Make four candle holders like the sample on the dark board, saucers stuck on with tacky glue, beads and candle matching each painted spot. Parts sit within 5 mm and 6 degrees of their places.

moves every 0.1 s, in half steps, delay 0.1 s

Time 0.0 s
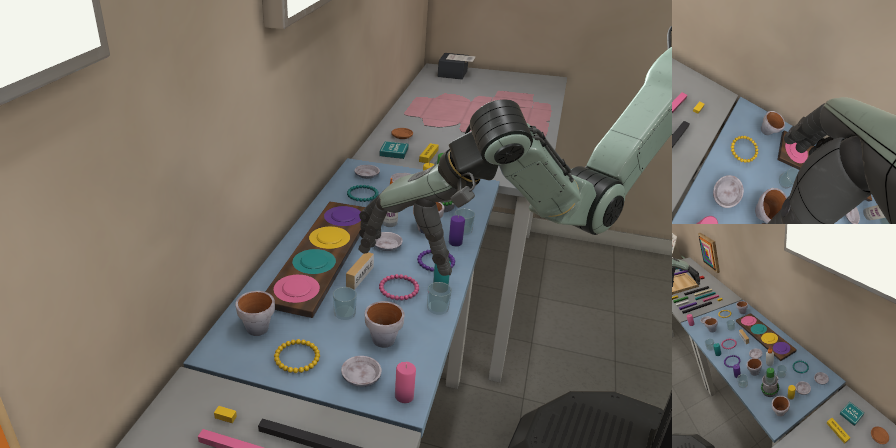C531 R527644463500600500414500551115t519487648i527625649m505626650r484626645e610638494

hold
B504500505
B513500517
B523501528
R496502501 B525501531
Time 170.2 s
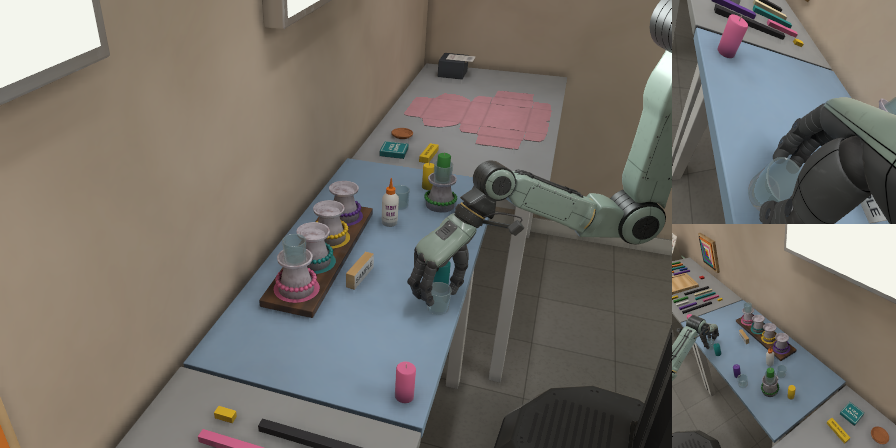C531 R555709522500600500409500457045t520523649i531587650m509587650r487549580e661678547

Rt501509498i499496499m499497498r500500496
Rt501510498
R500482500t501511498i500495499m500495499r500500496
R498452502r500500497
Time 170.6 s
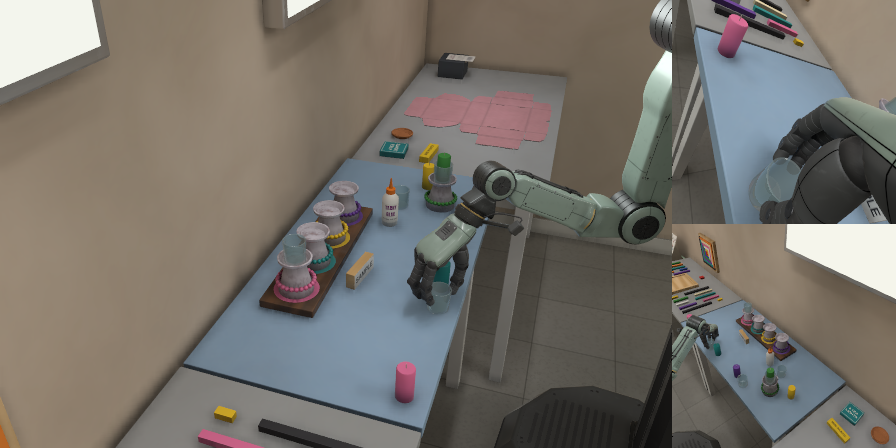C531 R555707522500600500409500457043t520525648i531586650m508587649r487549576e661678547

R484422509t500509499i499494499r500500497
R463402521r500500497
R442404532
R421420542r500501497
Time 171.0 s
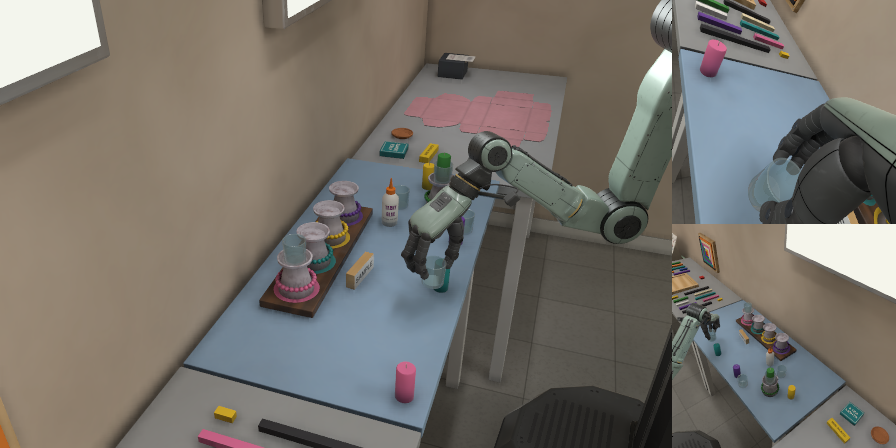C531 R547688526499600500409499457042t520524649i531586650m508586650r487549572e646676547

R407440553
R397454557m500496499r500501497
R395470559
R393480561r500501498
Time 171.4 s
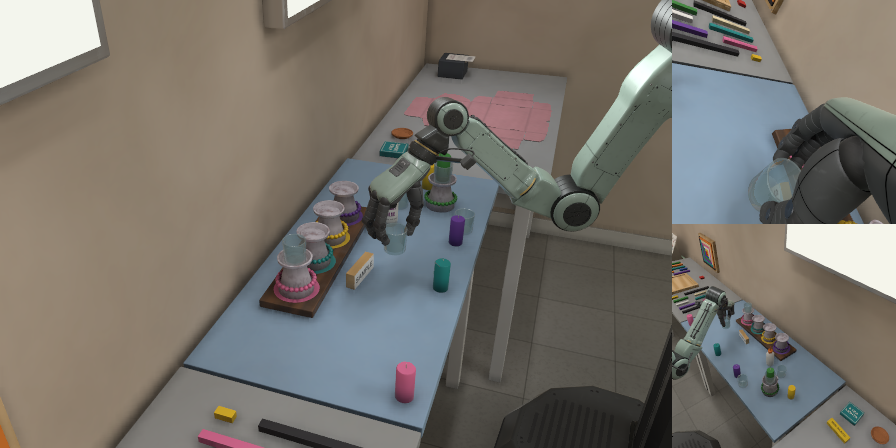C531 R525678538501600500410500457042t520524649i531586650m508586650r487550569e621668551

R393488561
R393496561
R395500559
R402502554
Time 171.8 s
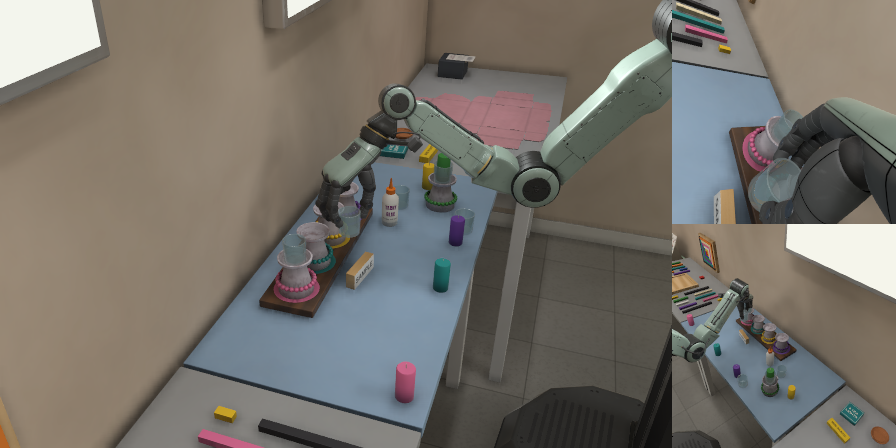C531 R501676551501600500410501457042t520524649i531586650m508586650r487551568e602656557

R418508546
R442520532
R465522519
R486514507
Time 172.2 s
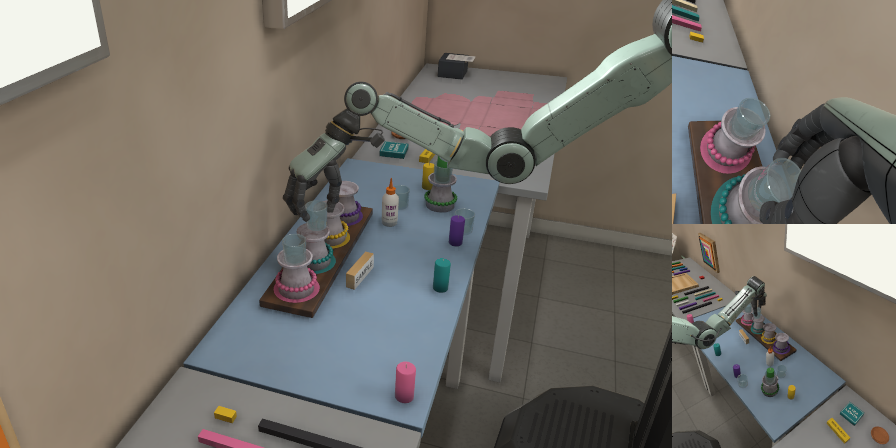C531 R487679559501600500410501457042t520524649i531586650m508586650r487551568e593647561

hold
hold
hold
R498512500
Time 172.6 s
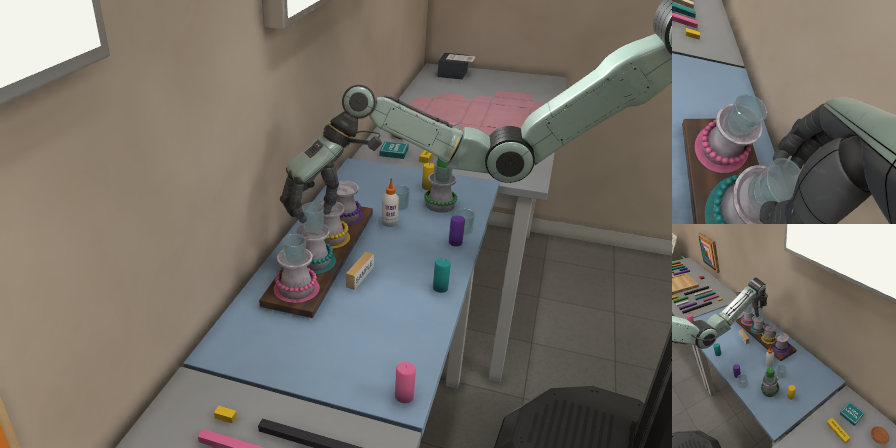C531 R487680559500600500409500457042t520524649i531586650m508586650r487551568e593647561

R498524500t499510499r500501499
R500524498
R500516500
R502510500
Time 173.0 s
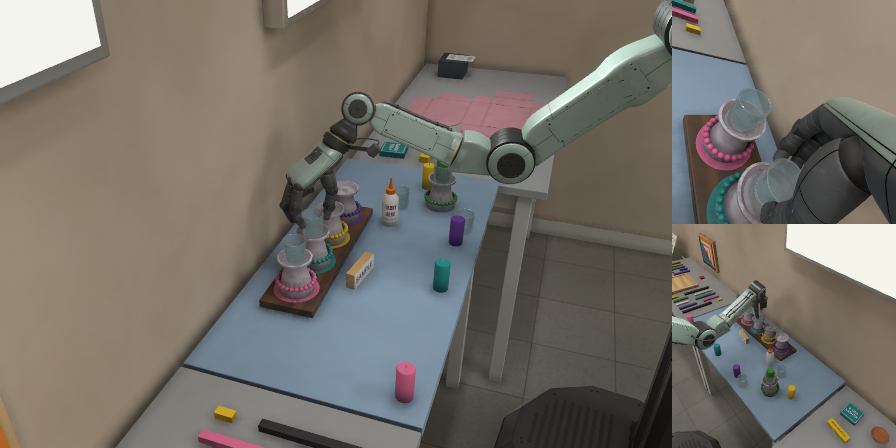C531 R486685559500600500409500457042t518524649i531586650m508586650r487552567e594648561

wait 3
R500502500
Rt501505499i500498500m500498499
Rt500501500i500500501m500499500
Rt500499500i500501500m500501500
Rt500499500
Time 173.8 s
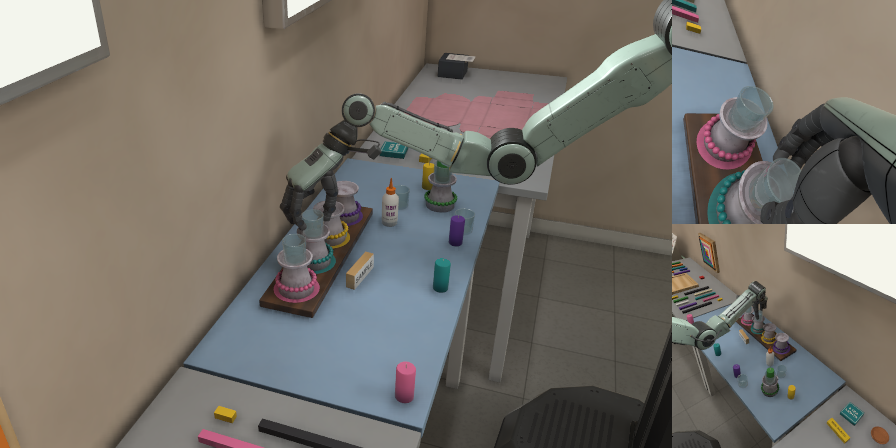C531 R486685559500600500409500457045t518523649i531587650m508587650r487552567e594648561

Rt500499500i500501499m500501500
R500502500t500499500i500501500m500501500
Rt500495500i500505500m500506500r500500501
Rt501493500i500509500m500509500r500498506
Rt501491500i500511500m500510500r500496508
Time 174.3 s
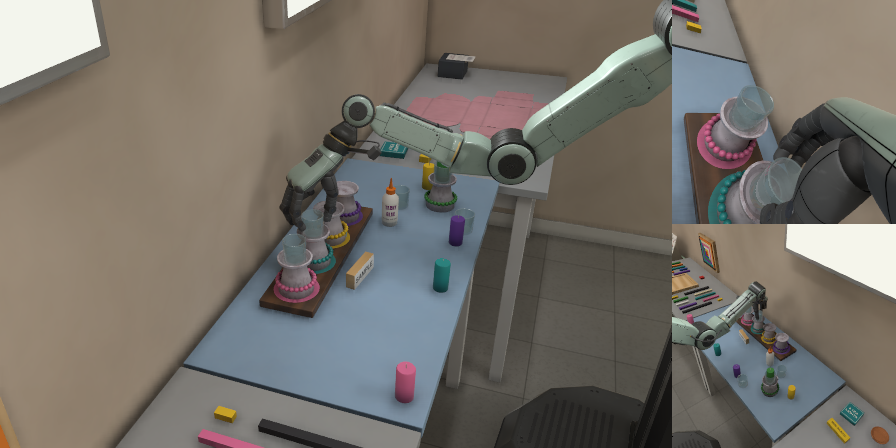C531 R487685559500600500409500457051t518520649i531590650m508591650r487552567e594648561

Rt501494500i500507500r500497508
Rr500499507
hold
hold
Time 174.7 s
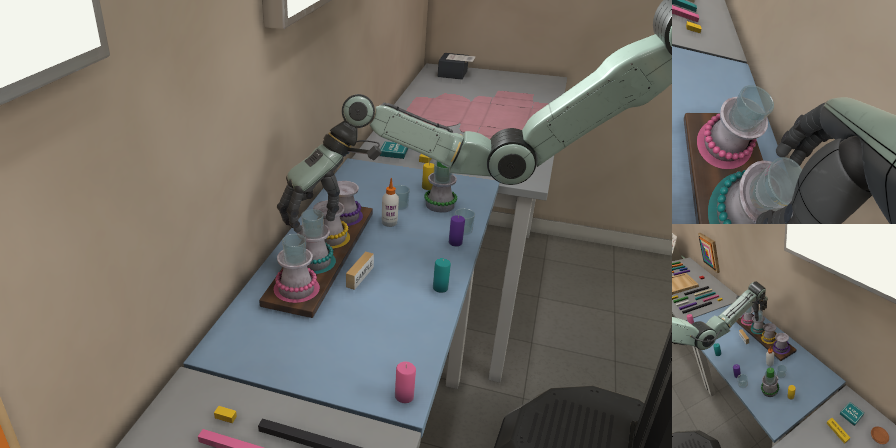C531 R486685559500600500409500457066t519513649i531599650m508599650r487548577e594648561

Rr500500501
R500484500r500500501
R500454500
R513436517
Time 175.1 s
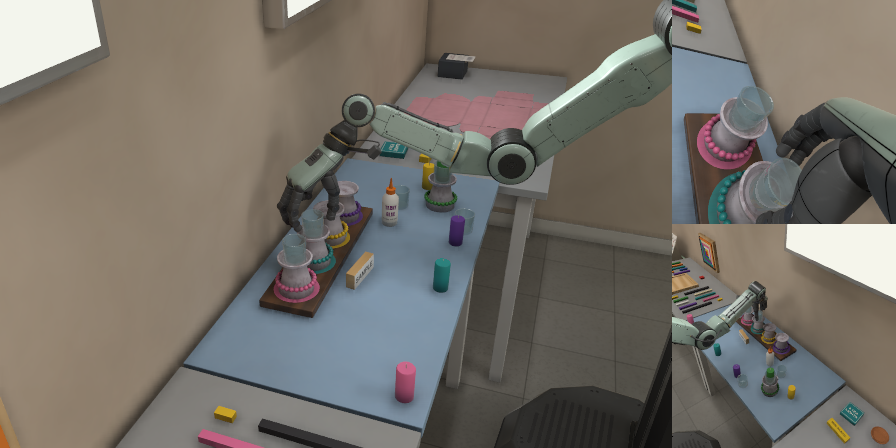C531 R486682559500600500409500457067t519513649i531599650m508599650r487548579e593648561

R537434547
R556452572
R567478588
R573496596
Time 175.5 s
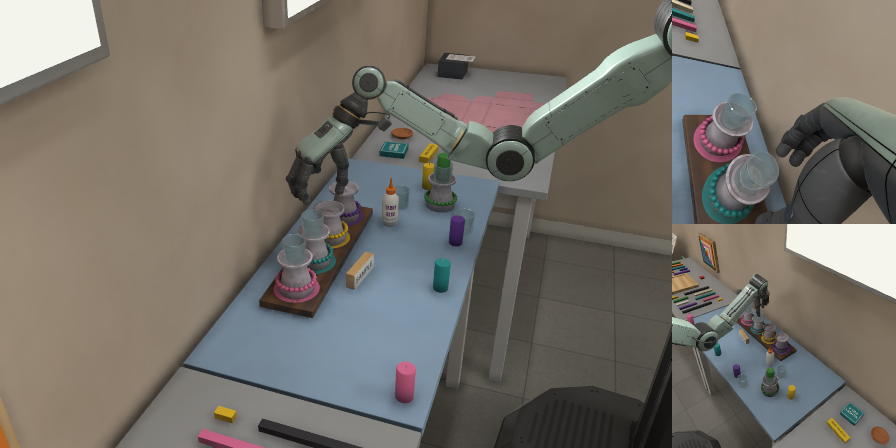C531 R495670571499600500409499458067t519513649i531599650m508599650r487548580e597650568

R575500596
R576502594
R576502594
R575506596
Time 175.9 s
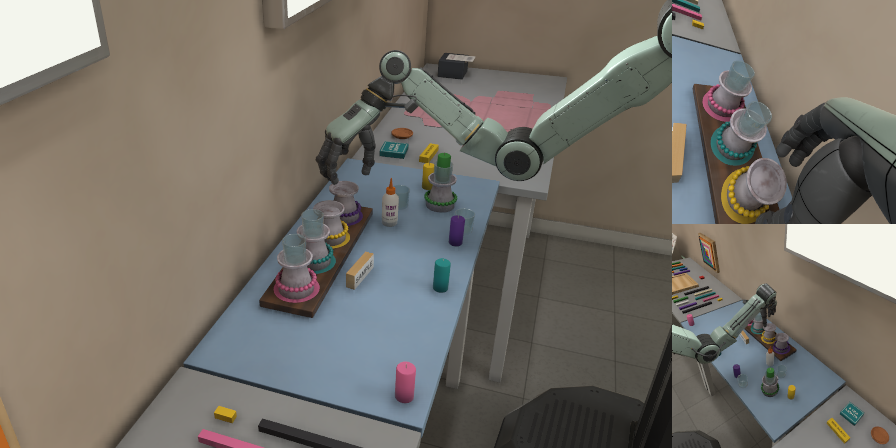C531 R512670592499600500409499458067t519513649i531599650m508599650r487548580e607655578

R573512596
R574520594
R572528593
R569540587
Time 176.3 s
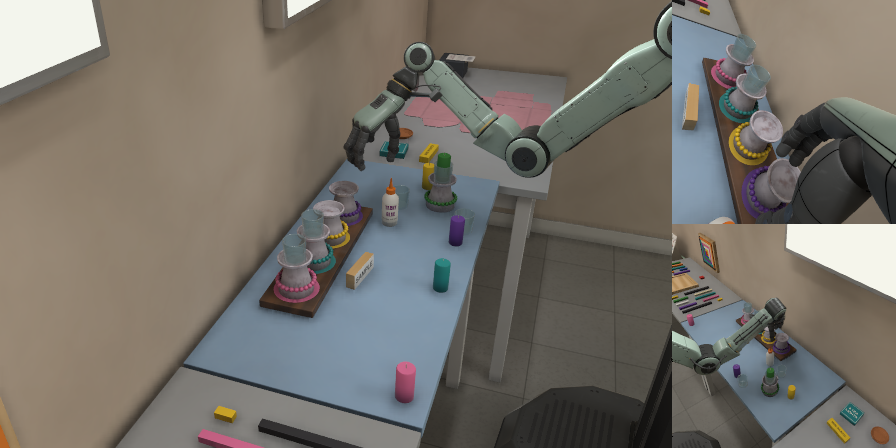C531 R530674616499600500410499457067t519513649i531599650m508599650r487548580e616657586

R564554582
R555572569
R542586552
R528586533
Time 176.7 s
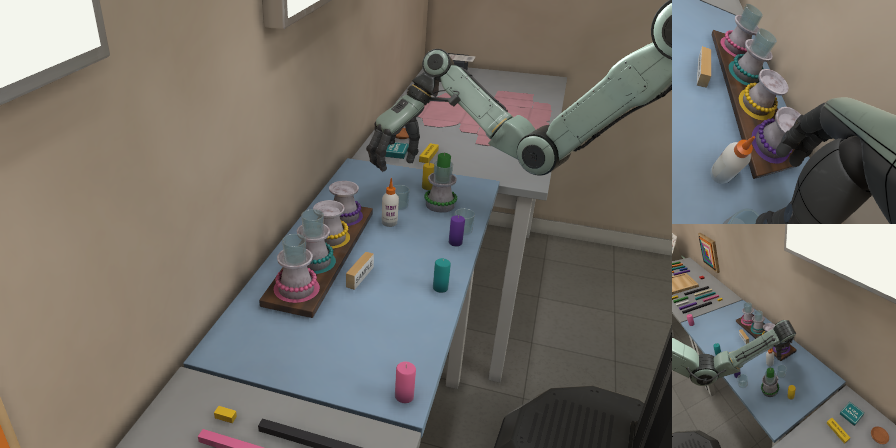C531 R541687630499600499410499457067t519513649i531599650m508599650r487548580e624660590

R513572517
R505548507
R502522500
hold
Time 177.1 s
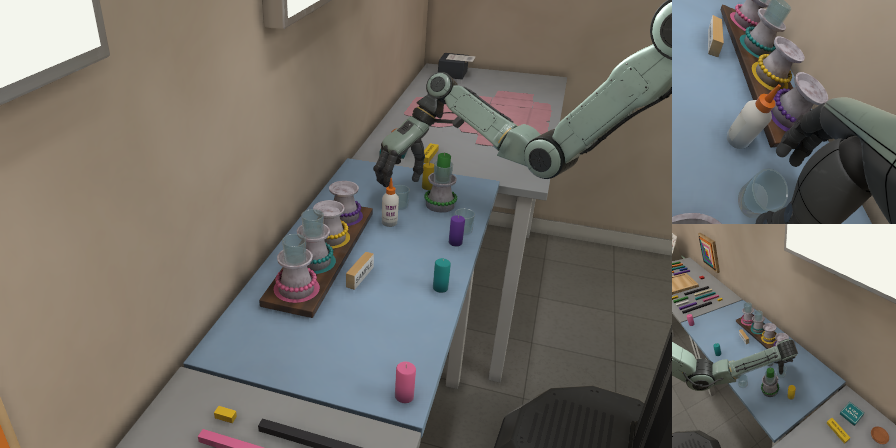C531 R544701634500600500410500457067t519513649i531599650m508599650r487548580e626661589

hold
hold
R498516500
R498534500
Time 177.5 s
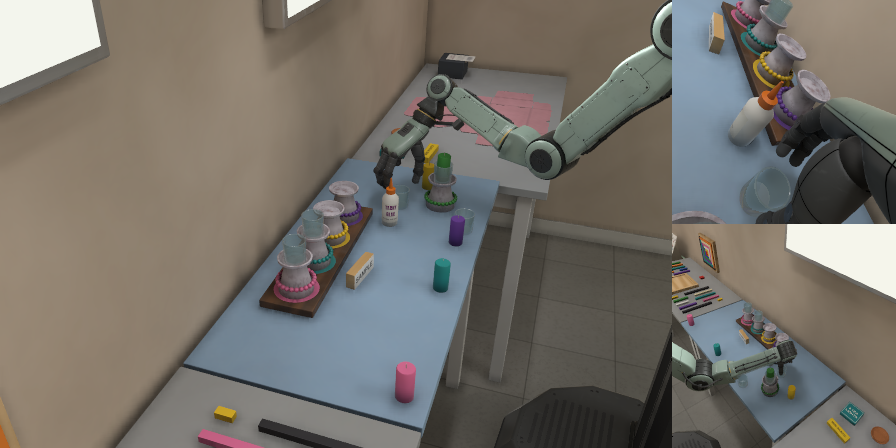C531 R544701634500600500409500457067t519513649i531599650m508599650r487548580e627661589

R498538500
R500530500
R500516500
hold
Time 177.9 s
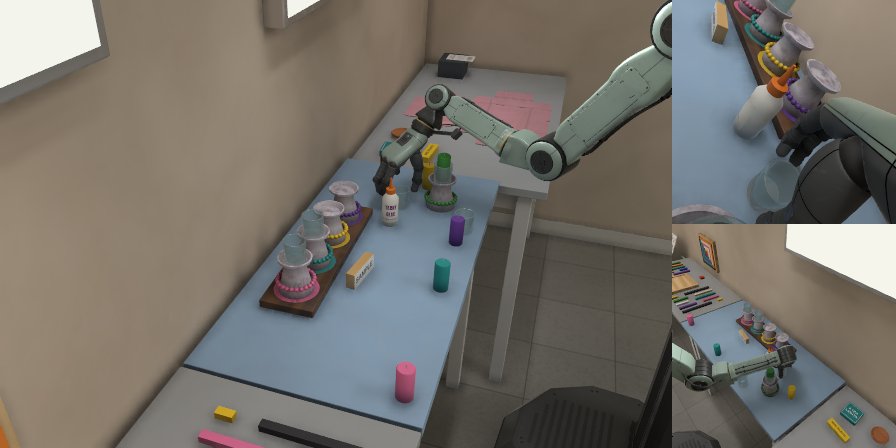C531 R544709633500600500409500457067t519513649i531599650m508599650r487548580e627662588

R500500500
hold
Rt500502500i500498500m500498500
Rt500505500i500495500m500495500
Rt500509500i500491500m500491500
Rt500511500i500489500m500489500
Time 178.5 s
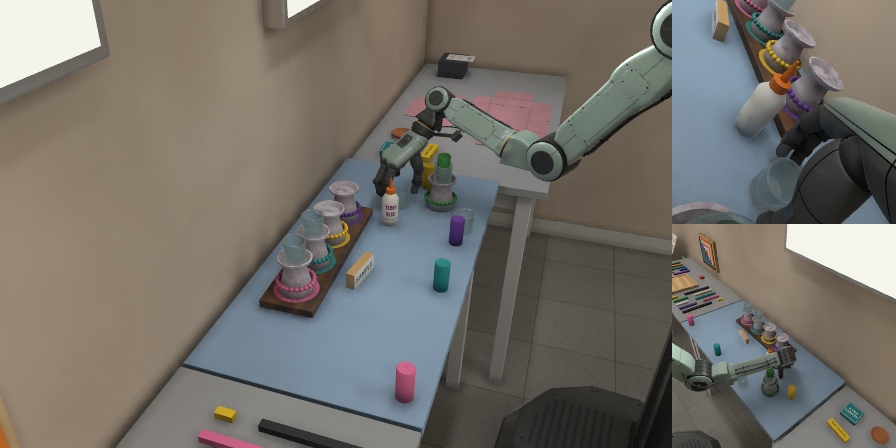C531 R544709634500600500409500457058t519517649i531594650m508594650r487548580e627662588

Rt500511500i500489500m500489500
Rt500509500i500495500m500495500
Rt500498500i500496500m500500499
Rt500502499i500499500m500498499
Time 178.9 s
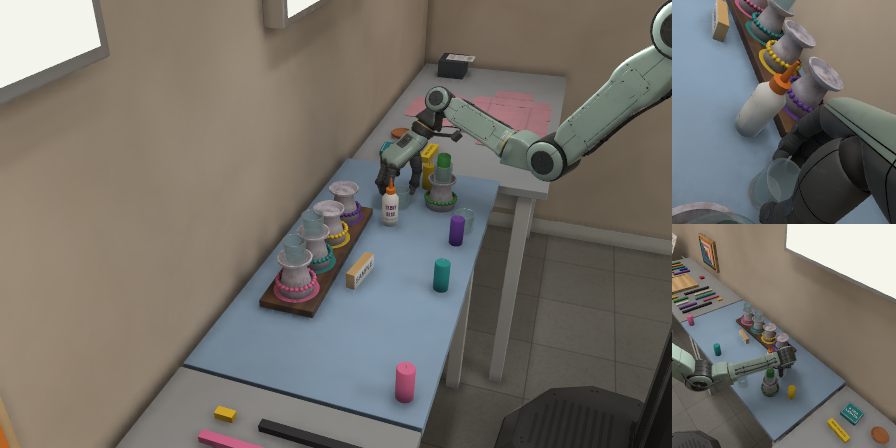C531 R544709634500600500409500457043t519524649i531586650m508587651r487548580e627662588

Rt501506498i499497499m500495498r500500497
Rt501511498i499497499m500494499r500500496
R500494500m500495499
R498468500t501510498i500496499m500494499r500500496
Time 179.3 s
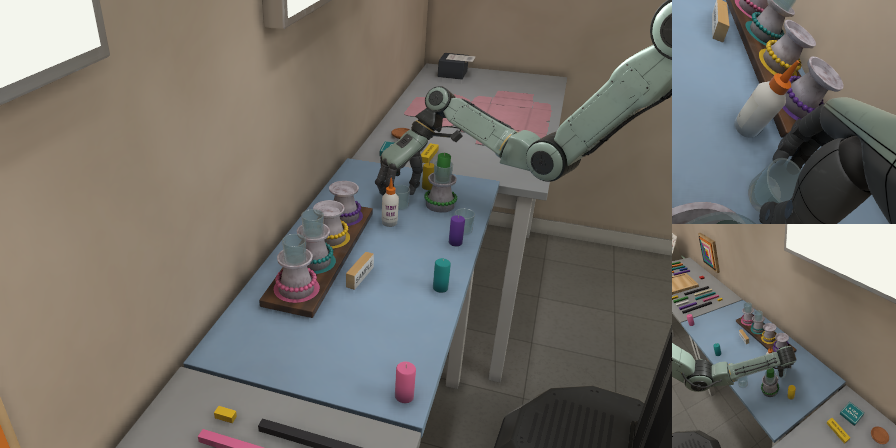C531 R544709634500600500409500458043t520524648i531585650m508586650r487548577e627662588

R495438497
R482412490t500510499r500500497
R465398480r500501497
R443404469
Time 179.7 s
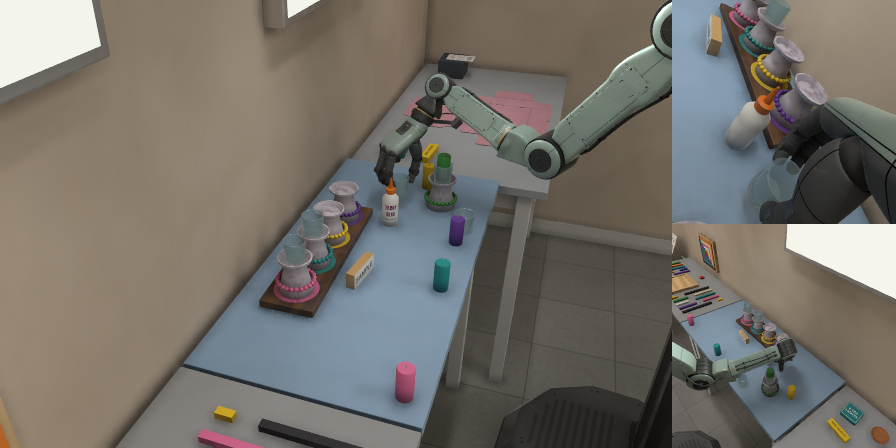C531 R541693632499600500409500458042t520524648i531585649m508586650r487548573e623659590

R423422457r500501497
R409446447
R402464444r500501497
R403480446
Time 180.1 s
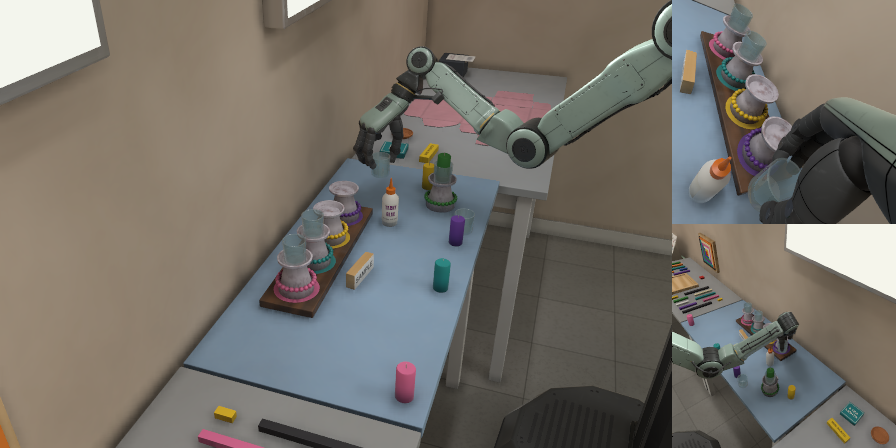C531 R523678622500600500410500457042t520524649i531585649m508586650r487550570e609651589

R411494450
R434512463r500501499
R458524477
R482520490
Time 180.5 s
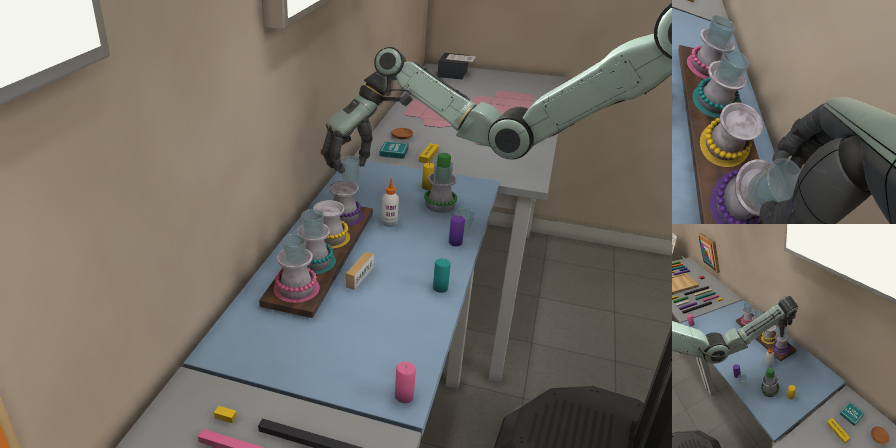C531 R506678612501600500410501457042t520524649i531585649m508586650r487551568e601646586

hold
hold
R502500500
R500502500
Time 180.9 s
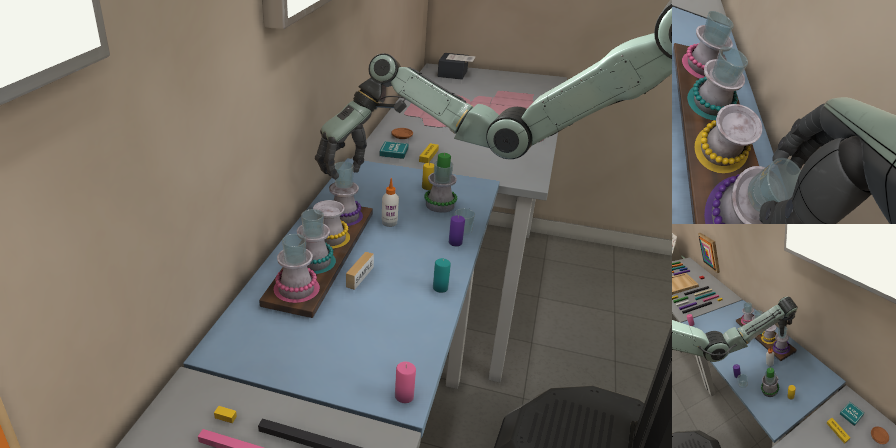C531 R505680611500600500409500457042t520524649i531585649m508586650r487551567e601646586

R500512500
R500524500
R500524500
R500516500
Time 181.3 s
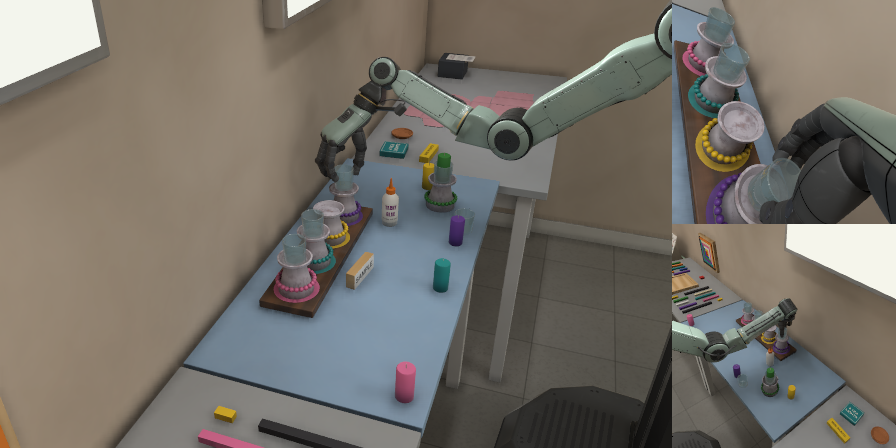C531 R505683611500600500409500457042t520524649i531585649m508586650r487551567e602647586

R500508500
hold
hold
R500502500t500505499i500498500m500497499
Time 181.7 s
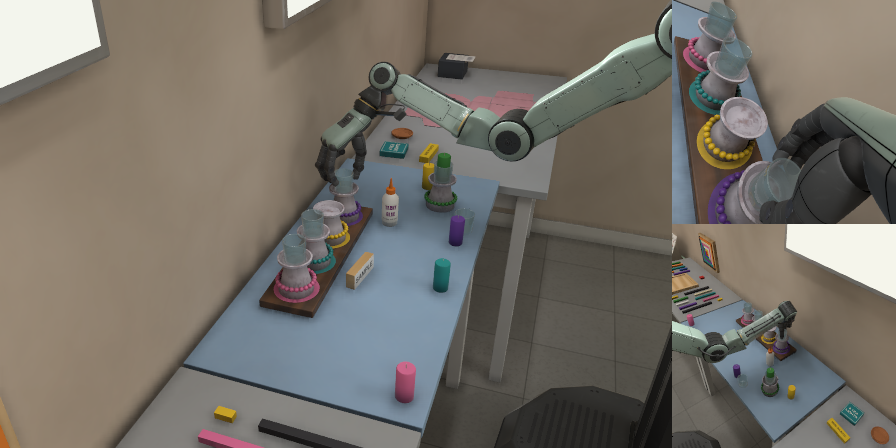C531 R505685611500600500409500457044t520523649i531585650m508586650r487551567e602647586

Rt500499500i500499500m500499500
Ri500501500m500501500
hold
Rt500499500i500502500m500502500
Ri500502500
Rt500495500i500505500m500506500r500500501
Rt500493500i500509500m500508500r500498506
Rt500492500i500510500m500510500
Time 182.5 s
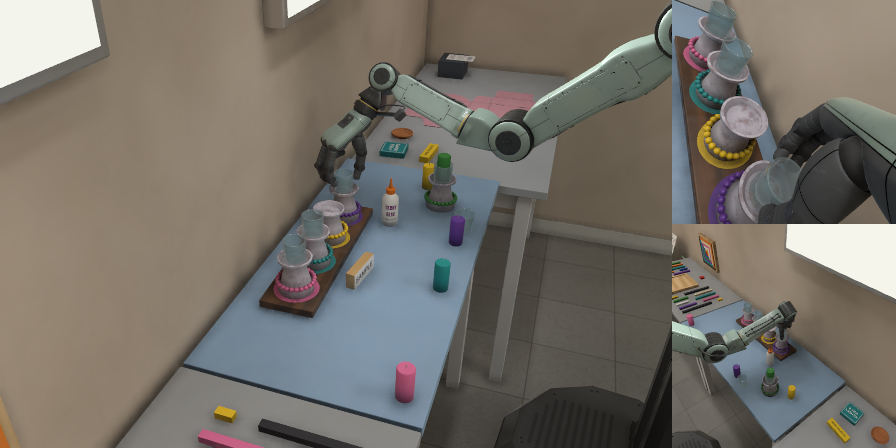C531 R505685611500600500409500457057t519517649i531593650m508594650r487550571e602647586

Ri500508500r500499506
Rr500499507
hold
Rr500499504
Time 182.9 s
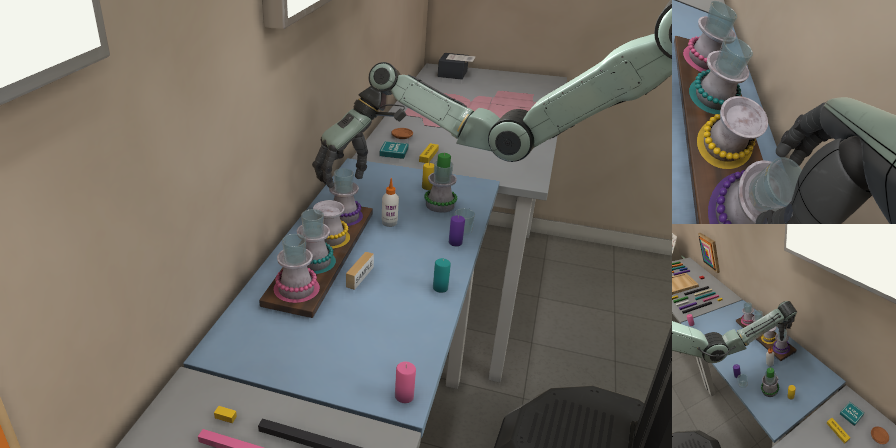C531 R505685611500600500409500457066t519513649i531599650m508599650r487549578e602647586

Rr500500502
R500482500
R500452500
R515434499
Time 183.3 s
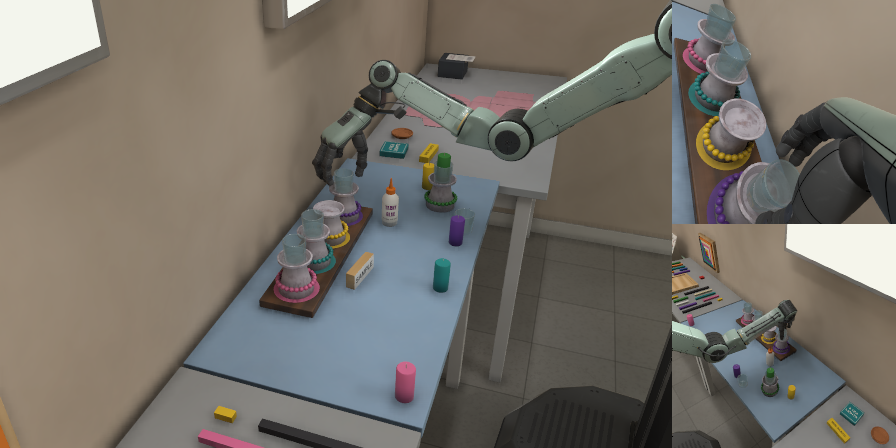C531 R504680611500600500409500457067t519513649i531599650m508599650r487549580e601646586

R538436494498504500500
R566454490497506497500
R591478487495508497500
R607498487493512496500
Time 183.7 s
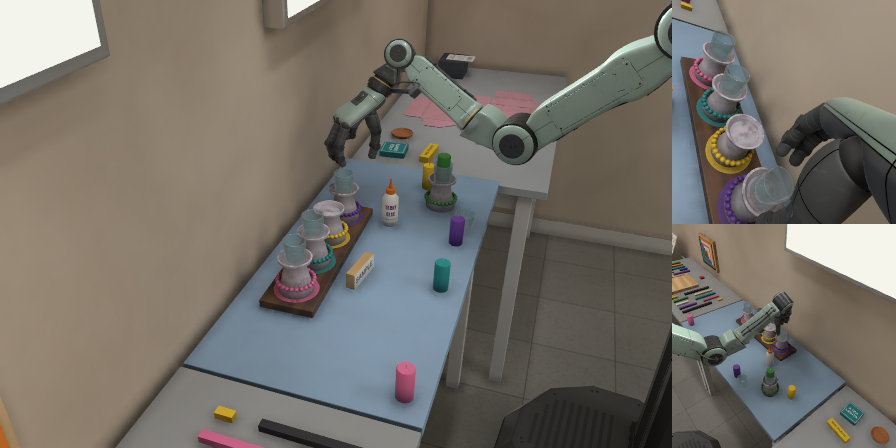C531 R518670609500600499408499461067t519513649i531599650m508599650r487549580e608652585

R618504487491514494500
R620506485491516494500
R620510483489516495500
R620518483489516495500
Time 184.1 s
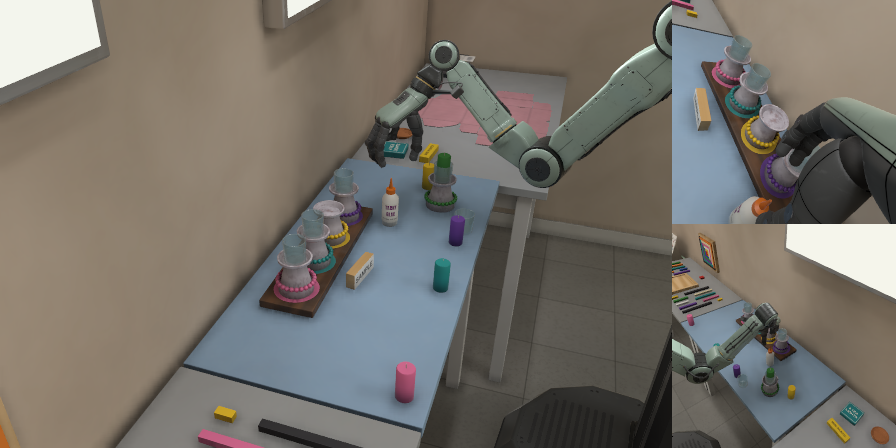C531 R544670606501600492404499473067t519513649i531599650m508599650r487549580e625665580

R618526485489516494500
R614538486489516494500
R607554487491516496500
R595570486491516496500
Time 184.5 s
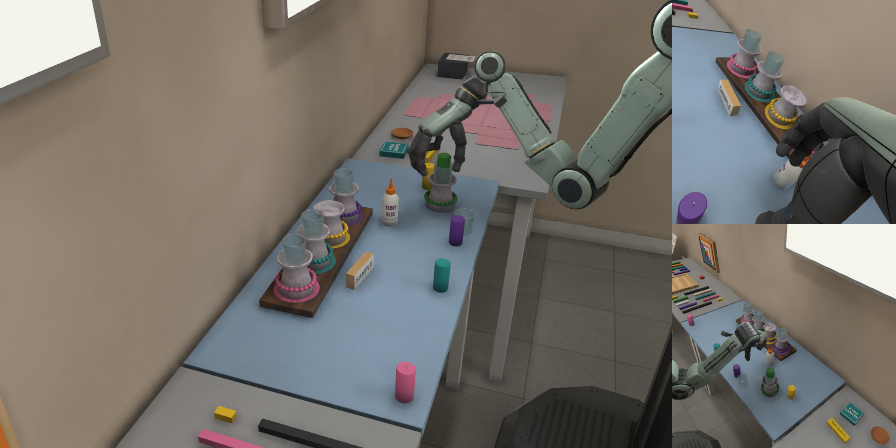C531 R572680602501599484401499487067t519513649i531599650m508599650r487549580e645674570

R576584488491514496500
R553588493493510496500
R527580498496508499500
R510558500498506500500
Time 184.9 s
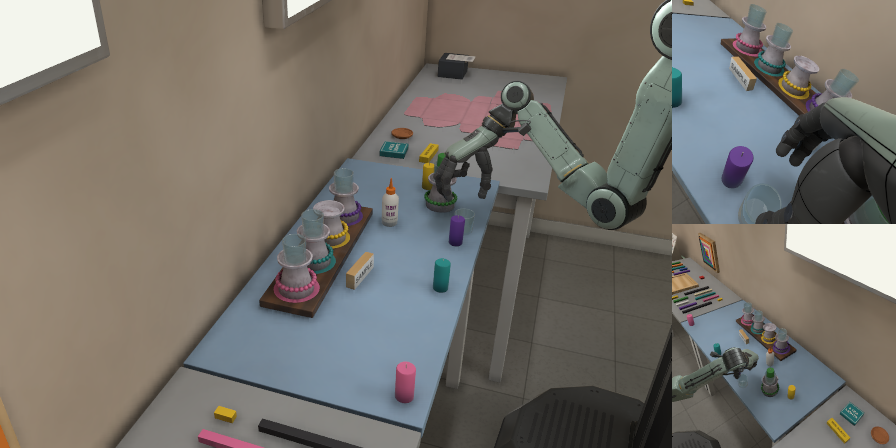C531 R581697601500598479400499495067t519513649i531599650m508599650r487549580e658678557

R504528499
hold
hold
hold
R500518500
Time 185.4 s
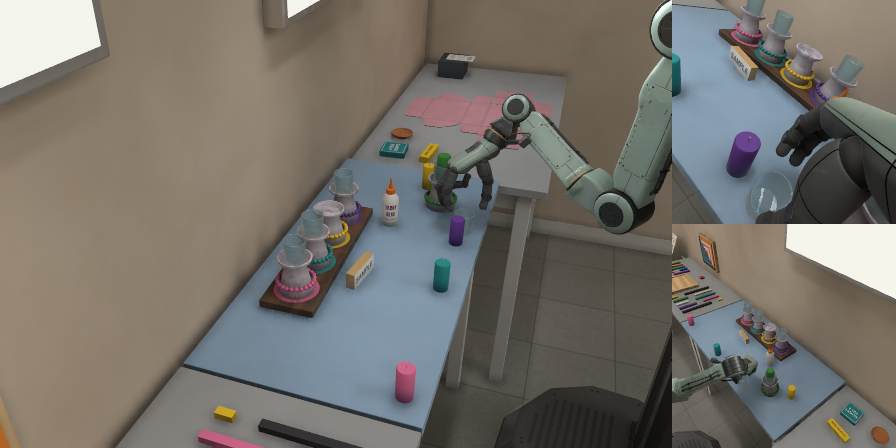C531 R582700601501598479400500496067t519513649i531599650m508599650r487549580e659678555

R500538500
R500540500
R500532500
R500520500
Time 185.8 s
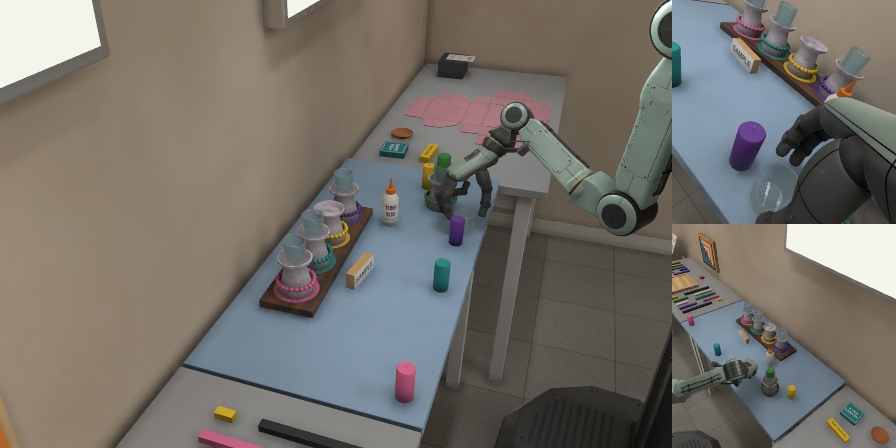C531 R582707601501598479400500496067t519513649i531599650m508599650r487549580e660678553

hold
hold
hold
Rt500504500i499496500m500496500
Rt500507500i499493500m500493500
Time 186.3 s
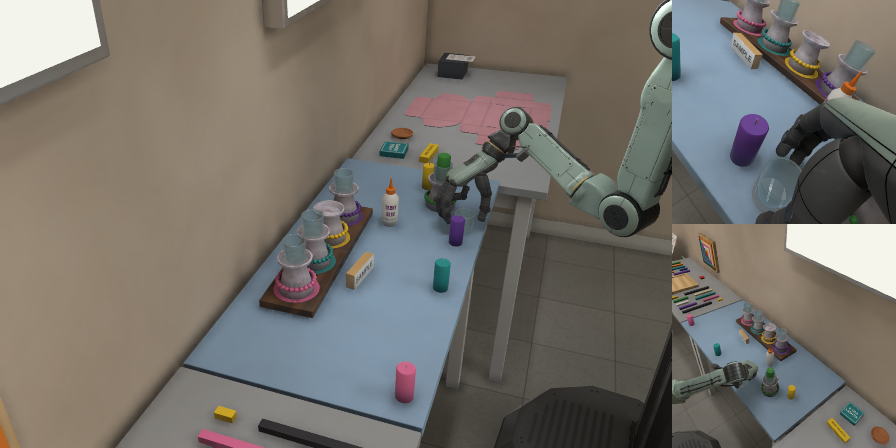C531 R582709601501598479400500496066t519513649i531598650m508599650r487549580e661678553

Rt500510500i500490500m500490500
Rt500511500i500489500m500489500
Rt500510500i500490500m500494500
Rt500503500i500496500m500495500
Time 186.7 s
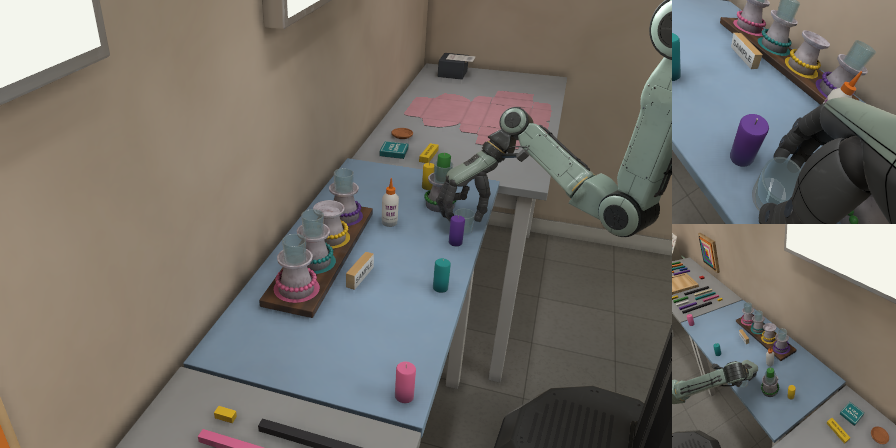C531 R582709601501598479400500496044t520524649i531587650m508588650r487549580e661678553

Rt500500499i500501500m500499499
Rt501504499i500499500m500497499r500500498
Rt501509498i499497499m500496498r500500496
Rt501510499i499496499
R500482500t500510499i499495499m500494499r500500496
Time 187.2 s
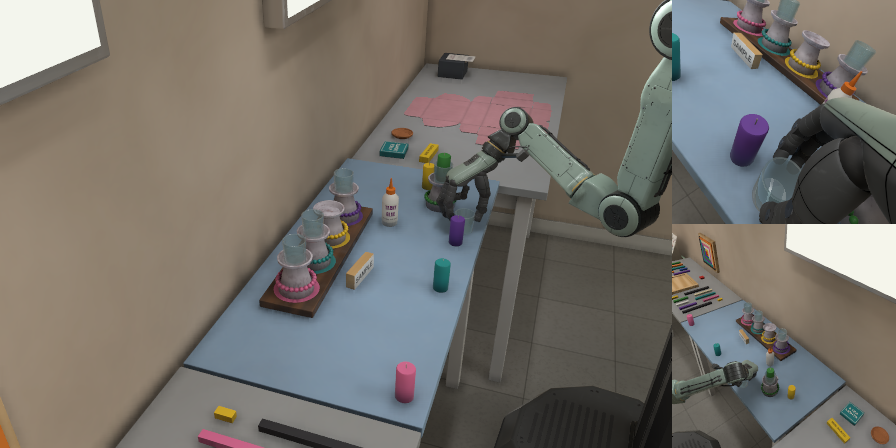C531 R582709601501598479400500496043t520524648i531587650m508587650r487549577e661678553

R500452500r500500497
R490422498r500500497
R474400496r500501497
R448400493r500501497
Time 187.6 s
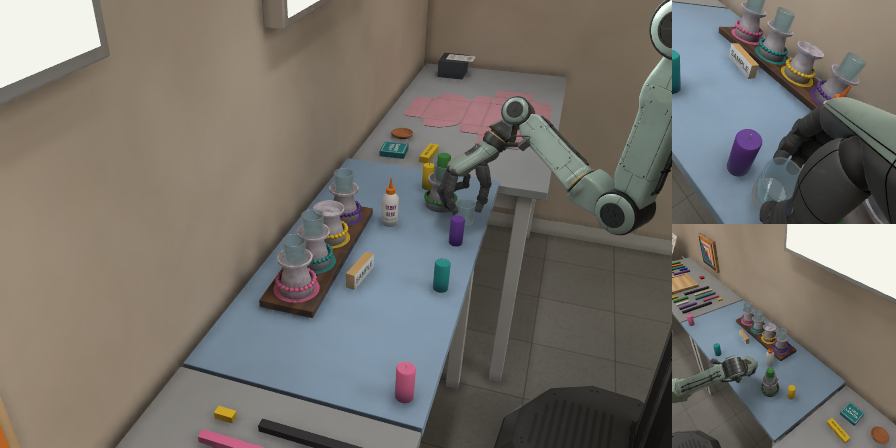C531 R580696600500598480400500496043t519524649i530586650m508586650r487549573e656677558

R421416487
R399438482r500501497
R386456479
R381474480
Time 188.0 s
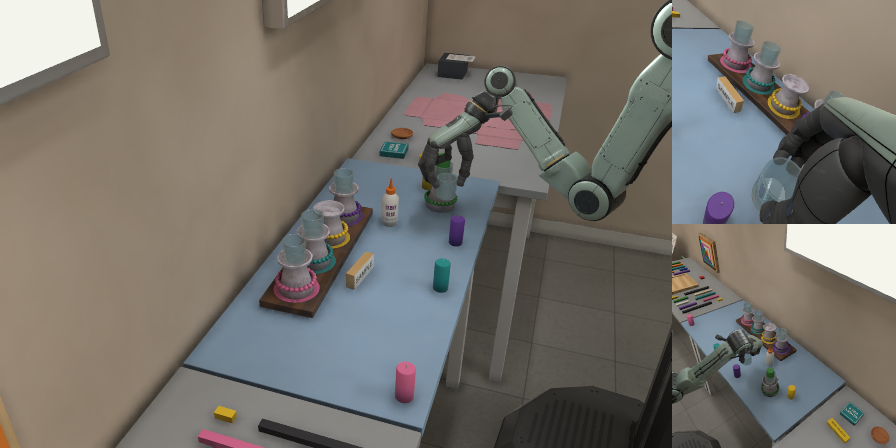C531 R562679597501598480400500495043t519524649i530586650m508586650r487550570e640673569

R380486480r500501498
R378494479
R378498479
R380500480
